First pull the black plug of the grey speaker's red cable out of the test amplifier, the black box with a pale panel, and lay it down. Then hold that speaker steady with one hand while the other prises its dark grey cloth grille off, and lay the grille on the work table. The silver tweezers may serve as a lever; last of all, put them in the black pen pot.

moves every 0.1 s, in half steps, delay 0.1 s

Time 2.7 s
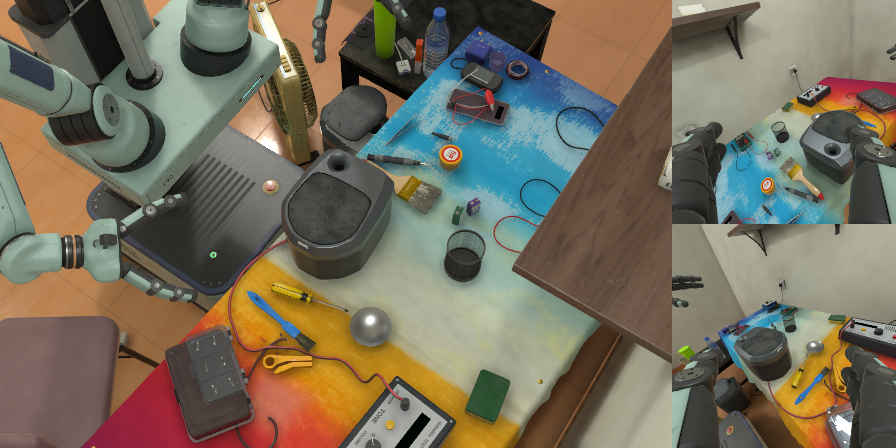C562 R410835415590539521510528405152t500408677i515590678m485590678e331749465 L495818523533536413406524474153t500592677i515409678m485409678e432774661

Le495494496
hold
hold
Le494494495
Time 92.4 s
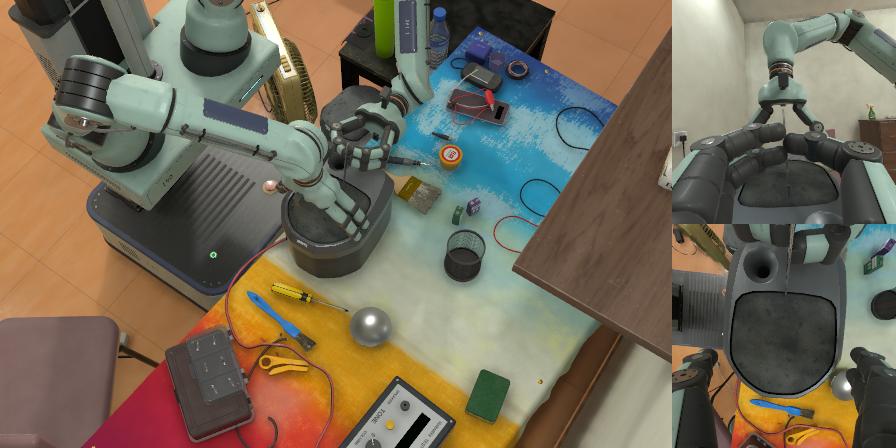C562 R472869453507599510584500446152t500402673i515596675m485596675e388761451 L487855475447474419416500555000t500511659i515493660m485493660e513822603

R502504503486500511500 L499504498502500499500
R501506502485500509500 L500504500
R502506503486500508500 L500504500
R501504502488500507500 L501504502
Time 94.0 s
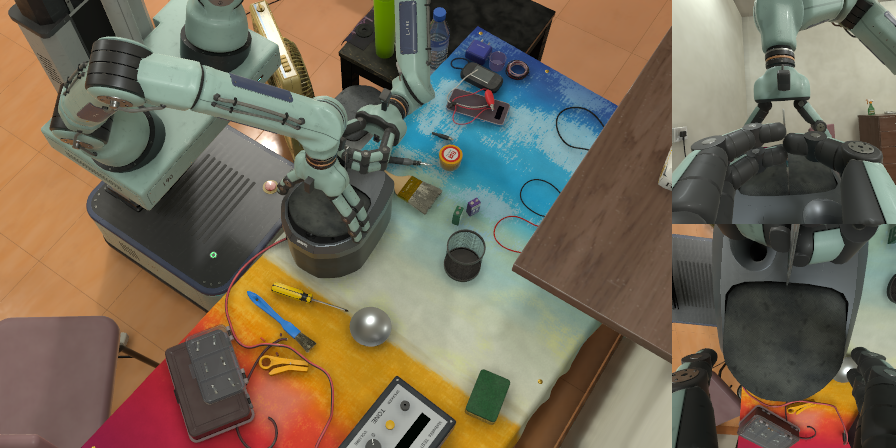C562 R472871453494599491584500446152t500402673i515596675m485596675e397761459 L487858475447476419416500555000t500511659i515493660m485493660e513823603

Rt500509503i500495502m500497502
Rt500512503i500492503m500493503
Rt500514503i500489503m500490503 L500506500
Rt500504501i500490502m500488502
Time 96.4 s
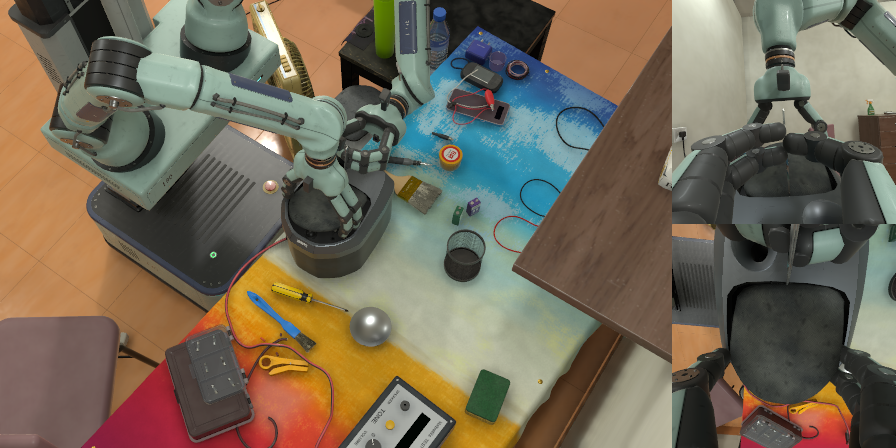C562 R472871453493599492583501444130t500418678i515574680m485566681e397762459 L487857475447476419416500555000t500510659i515493660m485493660e513823603

Rt500523502i500484501m500491500
Rt500521501i500485500m500490499
Rt500515500i500487500m500491499 Lt500476480i500515490m500526484
Rt500509498i500489499m500493498 Lt500489495i500508496m500509495
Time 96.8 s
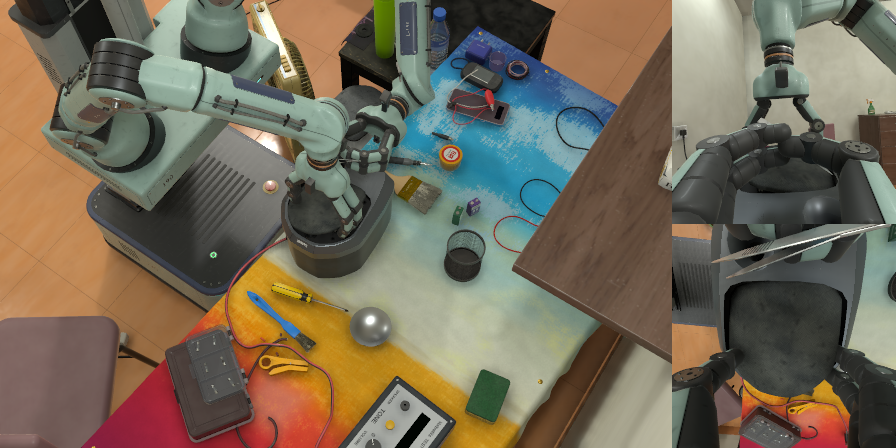C562 R473871453494599492583501445100t500439680i515564680m485559680e397762459 L487859475447476419416500555000t500504653i515499656m485498657e513823603

Rt500503498i500493499m500496499 Li500508497
Ri500493499m500496499 L500500500t500495499i500503500m500503498
Rt500501498i500493499m500496499 Lt500497499i500501500m500502498
Ri500493499m500495499 Lt500498499i500501500m500501498
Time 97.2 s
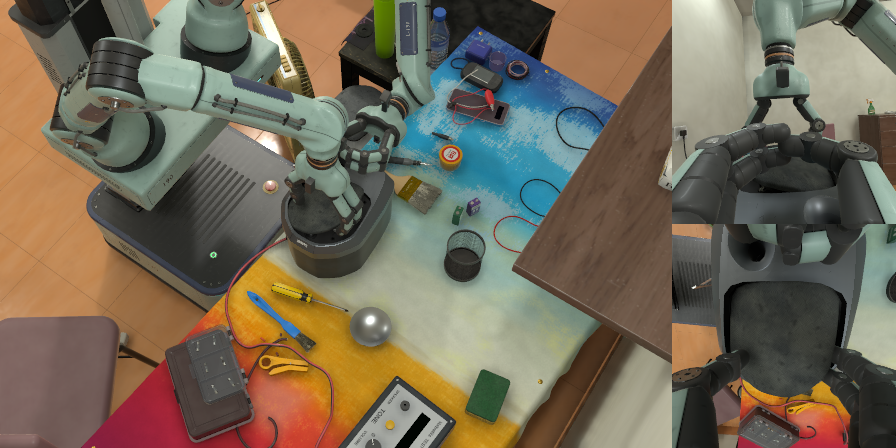C562 R473871453494599491584500445091t500443678i515559679m485555679e397761459 L487859475447476419416500555000t500505656i515498657m485497659e513823603

Lt500496498i500502499m500503497
Rt500502500i500495500m500496500 Lt500494497i500504498m500505496
Rt500502500 Lt500495496i500503498
Lt500498498i500501499m500503497
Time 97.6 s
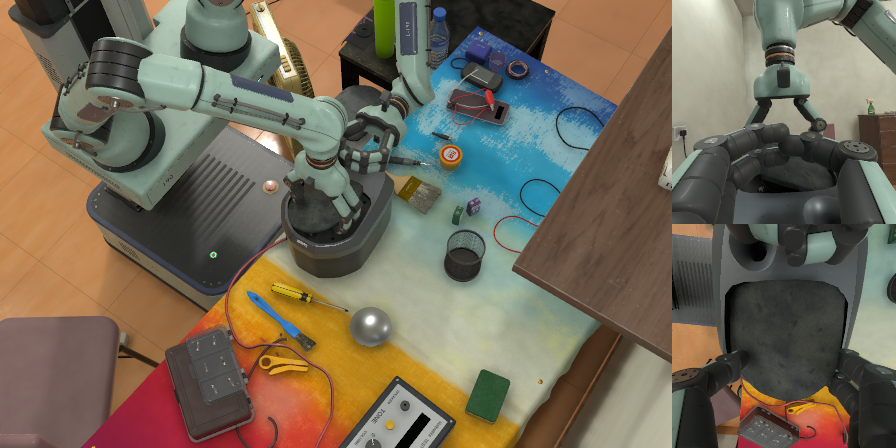C562 R472871453494599491584500446086t500444677i515554678m485551678e397761459 L487859475447476419416500555000t500505656i515497658m485496659e513823603

Lt500500499i500499500m500501498
Rt500501500m500499500
Rt500500499i500498500 Lm500501499
Lt500502501i500498502m500499500
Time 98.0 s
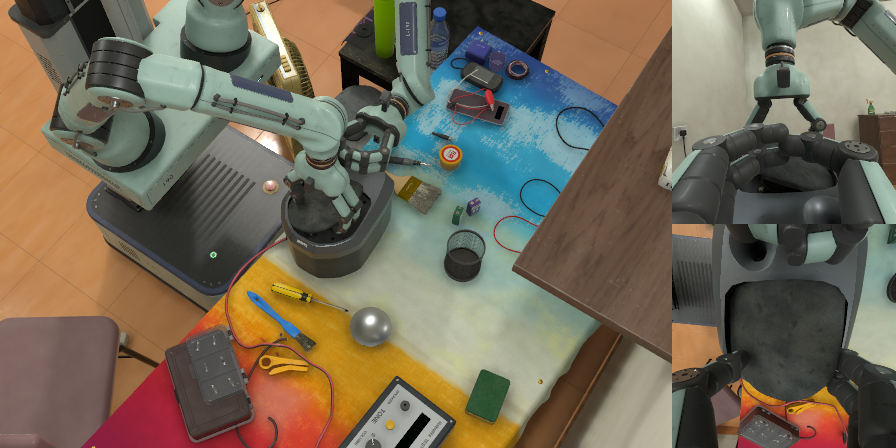C562 R472871453494599491584500446085t500444677i515554678m485550678e397761459 L487859475447476419416500555000t500506656i515496657m485495659e513823603

Lt500504502i500496502m500497501
Lt500504502
hold
Rt500500501
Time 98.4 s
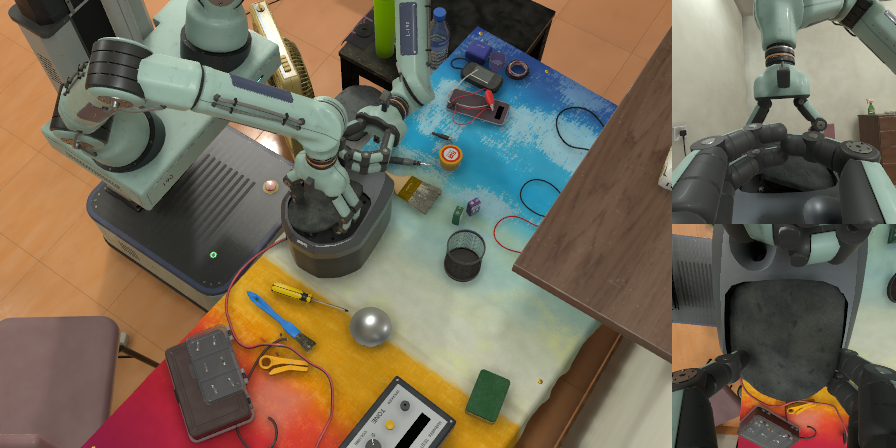C562 R472871453494599491584500446086t500444676i515554678m485550678e397761459 L487859475447476419416500555000t500509657i515493659m485493660e513823603

Lt500492495i500507497m500508496
Lt500482487i500515491m500515490
Lt500478482i500519487m500519486
Lt500483487i500514490m500514490
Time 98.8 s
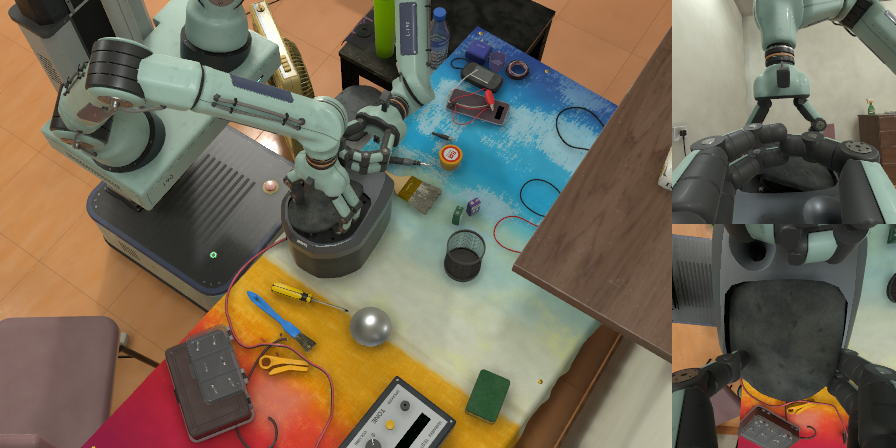C562 R473871453494599491584500445086t500443677i515554678m485550678e397761459 L487859475447476419416500555000t500505655i515496657m485496657e513823603

Ri500498500m500499500 Lt500489492i500510494m500510494
Lt500493495i500507496m500507496
Lt500496497i500504498m500504498
Rm500499500 Lt500499499i500501499m500501499
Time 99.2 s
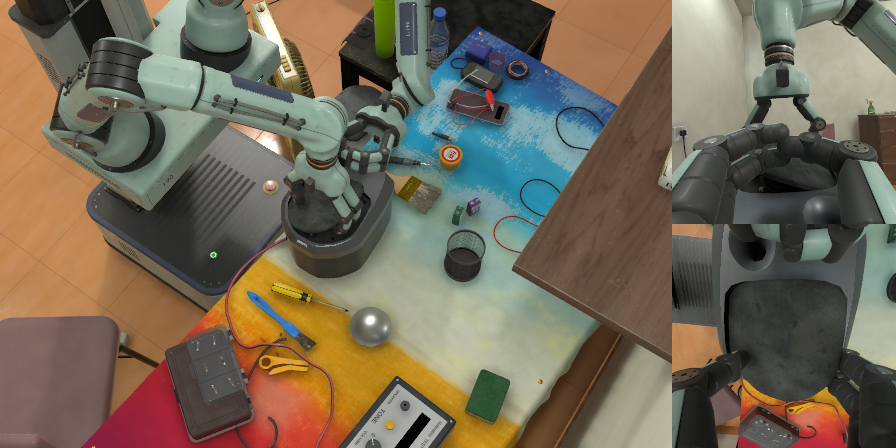C562 R473871453494599491584500445087t500444677i515555678m485551678e397762459 L487859475447476419416500555000t500505654i515497657m485497657e513823603

Lt500502501i500498501m500499501
Lt500505502i500496502m500496502
Lt500506503i500495502m500495502
Rt500498500i500499500
Rt500496500m500499500 Lt500499500i500501500m500501500
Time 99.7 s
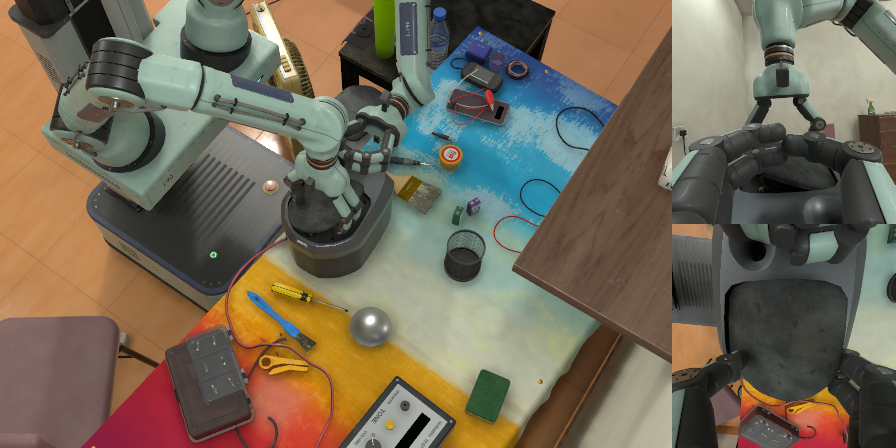C562 R473871453494599491584500445087t500444677i515556678m485551678e397762459 L487859475447476419416500555000t500511657i515492659m485492659e513823603

Rt500494499i500497500 Lt500487492i500510494m500510494
Rt500494499i500496501 Lt500479485i500518489m500518489
Ri500495501 Lt500480485i500518489m500518488
Rt500500499i500494501m500498500 Lt500485489i500513492m500513491
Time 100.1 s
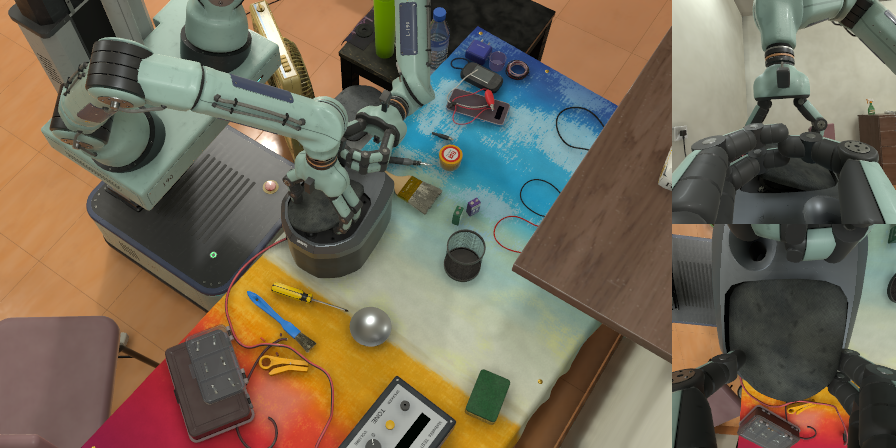C562 R473871453494599491584500445093t500438676i515555678m485551678e397761459 L487859475447476419416500555000t500504653i515497656m485497657e513823603

Lt500490493i500509495m500510494
Lt500493495i500506496m500506496
Lt500496497i500503498m500503498
Lt500500499i500500499m500501499
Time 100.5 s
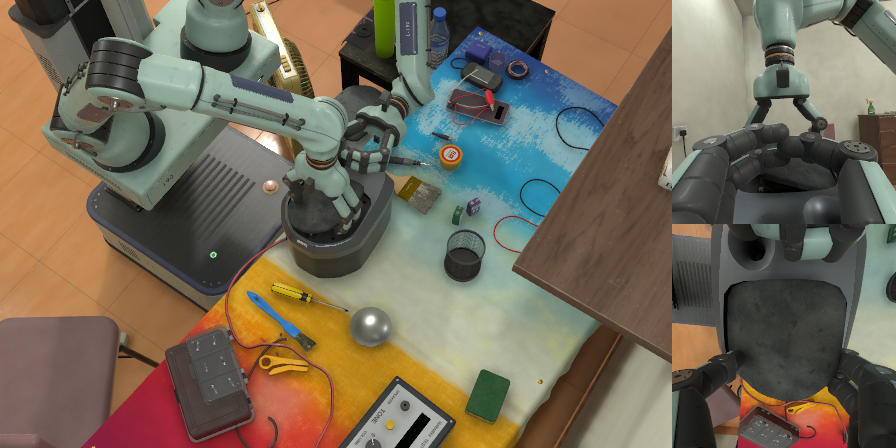C562 R473871453494599491584500445092t500438675i515555678m485551678e397761459 L487859475447476419416500555000t500504654i515496657m485496657e513823603

Lt500503501i500498501m500498501
Rt500506502i500500499m500499500 Lt500506502i500495502m500495502
Rt500509504 Lt500506503i500495503m500494503
Ri500499499 Lt500505503
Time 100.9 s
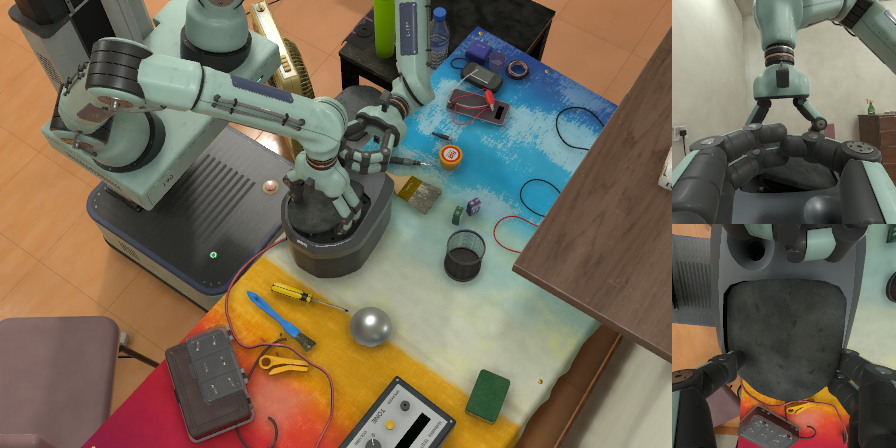C562 R473871453494599491584500445091t500441677i515557678m485552678e397761459 L487859475447476419416500555000t500509655i515492658m485492659e513823603

R500500503501500502500t500504502m500497500 L502498503t500505505i500495504m500495504
R500500503504500505500t500503499i500494500m500494499 L506494508503500498500t500518512i500479513m500480512
R501498502506500511500t500500498i500492501m500492500 L509488515508500497500t500543519i500459517m500454518
R500492500511500517500t500498497i500493501m500491500 L513482523509500495500t500551515i500452513m500447514
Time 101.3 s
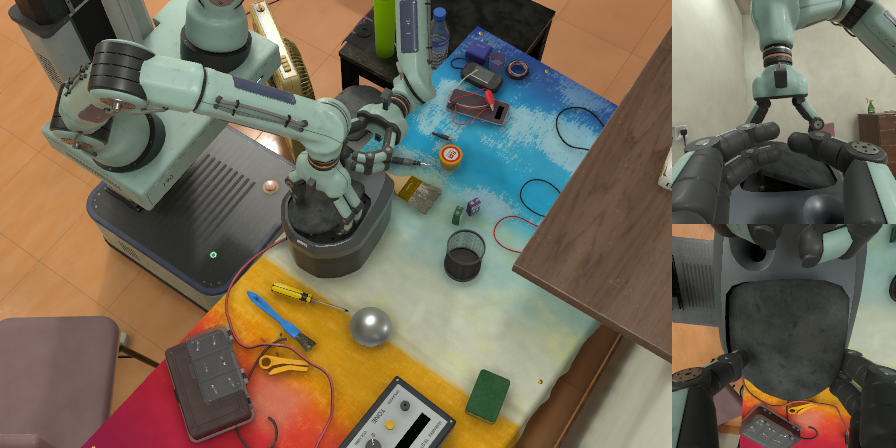C562 R473870453490599494583505445087t500445678i515556677m485551678e399763459 L488857477447479418416500555033t500528669i515473671m485473672e512820604

R500488500516500523500 L518478529512500493500t500541508i500463506
R500486500519498528500t500498499i500494501 L521474534514500489500t500521501i500477502
R502484499519498531500 L522470536514500489500m500494500e471432528
R504484499519500531500 L525470536515500491500t500501500e470436526
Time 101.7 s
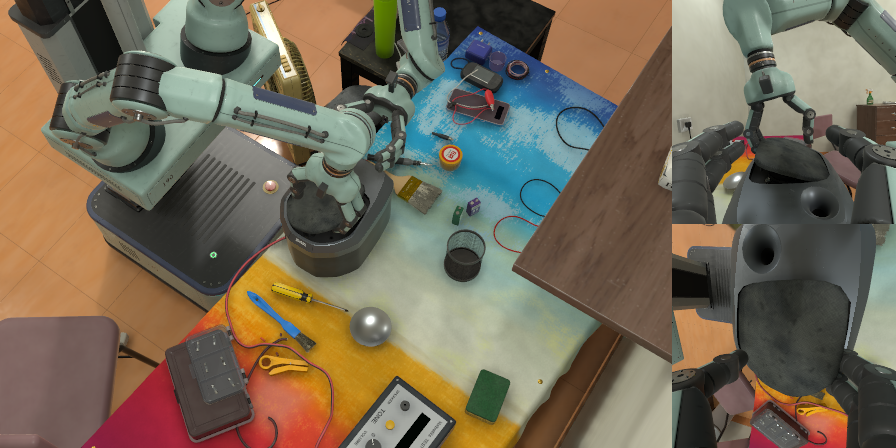C562 R473867453472596506581527448085t500442676i515552678m485546678e409770457 L492853484446490416416500554112t500568677i515435678m485434678e507806609

R504486499519500528500t500500501i500504500m500506500 L524474534515500491500i500499500
R503488498517500525500i500507499m500509500 L519478528511502491500
R503492498513500520500i500507499m500509500 L511482521508502494500t500499500i500501500m500501500
R504494499508500514500m500508500 L509488515506500495500
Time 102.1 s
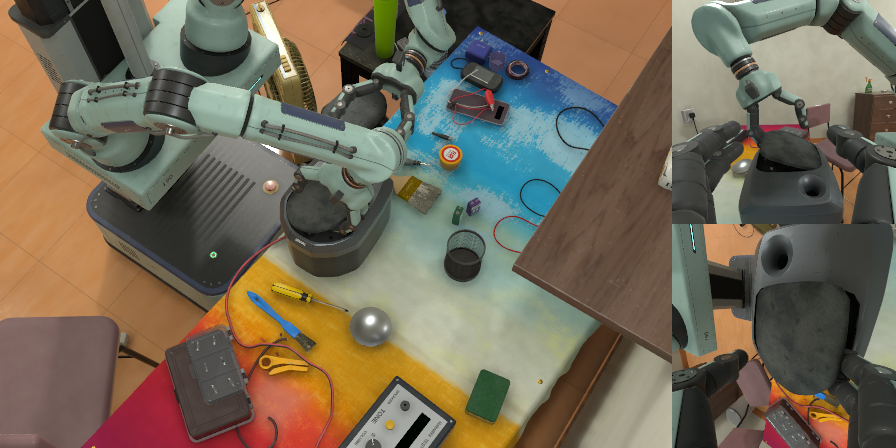C562 R473864453456588517574547452091t500442677i515556678m485553678e419780457 L496848490445501416416500555112t500568677i515434678m485433678e502796612

Ri500499500m500501500 L506492511505500496500
R502498499501500502500m500497500
Ri500495501m500495500
R500500500i500493501m500491500
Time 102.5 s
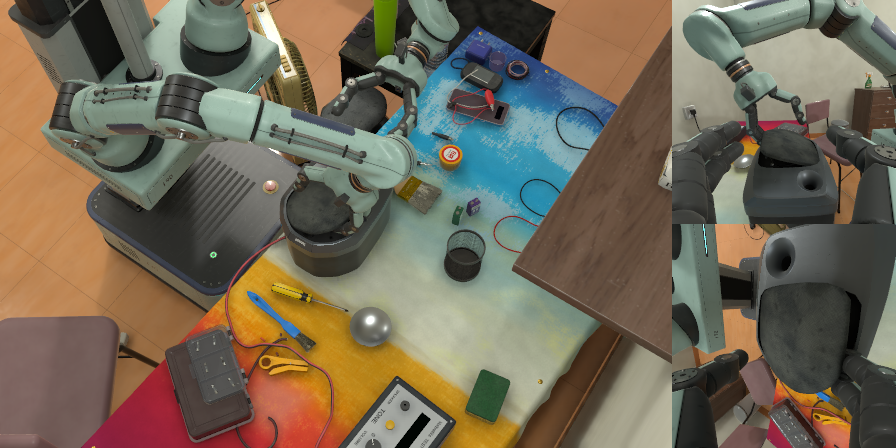C562 R474864453453586519573550453092t500442677i515557678m485554678e421783457 L497847491446504416416500554111t500567677i515434678m485434678e500793613

R498498501500500500500i500493501m500491500
Ri500492501m500491500
Ri500493500m500492500
R500500500500500500500i500496499m500494499
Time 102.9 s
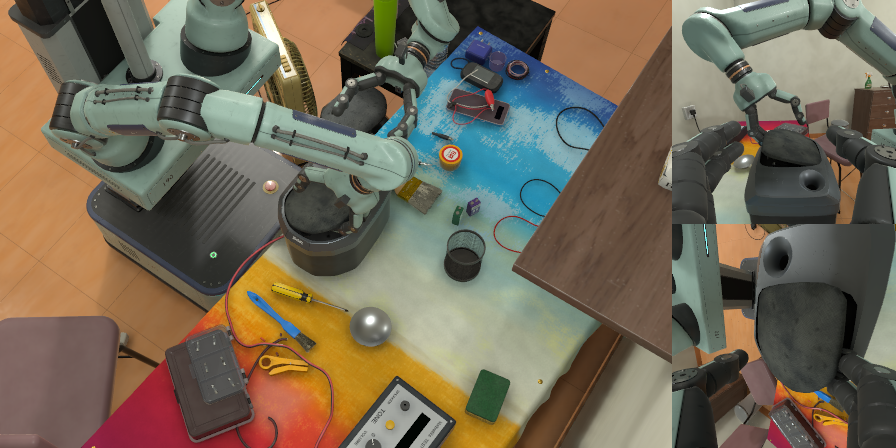C562 R473864453452586519572551453086t500441677i515552679m485548678e422783457 L497847491445503416416500555111t500567677i515434678m485434678e500793613

Ri500500499m500498499
R500498500
hold
L497502500502500499500t500498500i500502500m500502500
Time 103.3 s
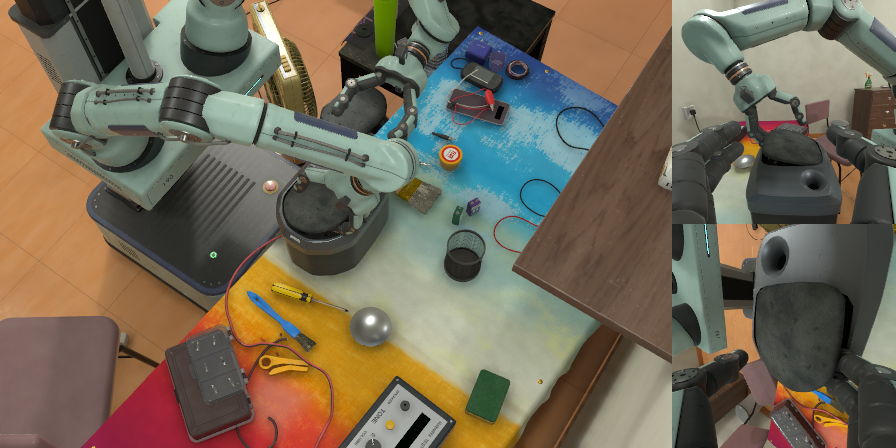C562 R473864453452585520572551453087t500441677i515553678m485548678e422784457 L497847491445503416416500555111t500567677i515434678m485434678e500793613

R502496499499500498500 L492510496510500493500t500495500i500505500m500506500
R503496498 L485516491519500488500t500491500i500509500m500509500
R504496495500500500500 L479522486523500484500t500490500i500511500m500511500
R504498495i500502501m500503501 L477528483528500481500t500492500i500512500m500511500
